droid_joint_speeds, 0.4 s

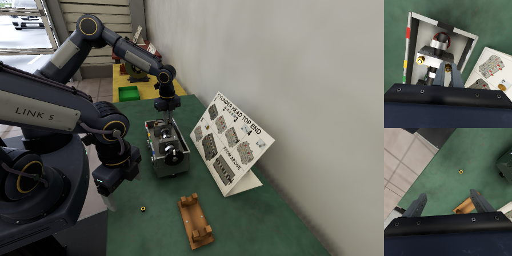R joints -61 -5 -67 131 -31 53 64, 292 -280 206, 0 0 -100, 76 65 0, 93. L joints -10 51 14 77 -33 65 -47, 546 57 167, 0 0 -100, 100 9 0, 12. Torso joints 578. Base. Camera 297 -611 629, 41 71 -58, 88 -46 5

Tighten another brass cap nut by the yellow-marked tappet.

[0.00, 0.00, 0.00, 0.00, 0.00, 0.00, 0.00, 0.15, 0.22, 0.06, 0.38, -0.01, -0.30, 0.13, -1.85, 1.00, 0.000, 0.000, 0.000, 0.000]
